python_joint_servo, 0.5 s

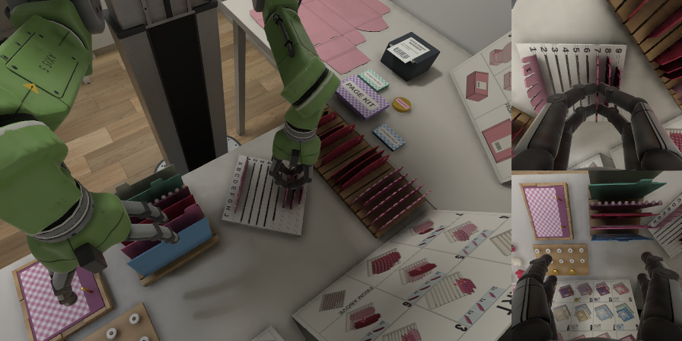R joints 19 -26 86 48 128 138 19, 451 -322 231, 0 0 -100, 0 100 0, 126, tips 18 -74 147, 18 74 147, -18 74 147, -18 -74 147. L joints -25 -14 33 78 38 -111 -74, 421 30 68, 8 -6 -99, 72 70 1, 0, tips 19 6 146, 18 -5 145, -18 -5 145, -18 6 145. Torso joints 841. Base. Camera 643 -239 654, -41 31 -86, 56 83 4
right.servo_j([0.325, -0.447, 1.493, 0.835, 2.226, 2.407, 0.331])
right.gripper.move(0.126)
right.move_thumb(0.018, -0.074, 0.147)
right.move_index(0.018, 0.074, 0.147)
right.move_middle(-0.018, 0.074, 0.147)
right.move_ring(-0.018, -0.074, 0.147)
left.servo_j([-0.442, -0.238, 0.568, 1.363, 0.655, -1.944, -1.294])
left.gripper.move(0.000)
left.move_thumb(0.019, 0.006, 0.146)
left.move_index(0.018, -0.005, 0.145)
left.move_middle(-0.018, -0.005, 0.145)
left.move_ring(-0.018, 0.006, 0.145)
torso.move(0.841)
base.move(0.000, 0.000, 0.000)

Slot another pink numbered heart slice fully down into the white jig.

right.servo_j([0.325, -0.443, 1.492, 0.832, 2.226, 2.408, 0.331])
left.servo_j([-0.442, -0.238, 0.565, 1.361, 0.651, -1.933, -1.300])
left.move_thumb(0.019, -0.025, 0.124)
left.move_index(0.018, 0.036, 0.112)
left.move_middle(-0.018, 0.037, 0.110)
left.move_ring(-0.018, -0.035, 0.112)
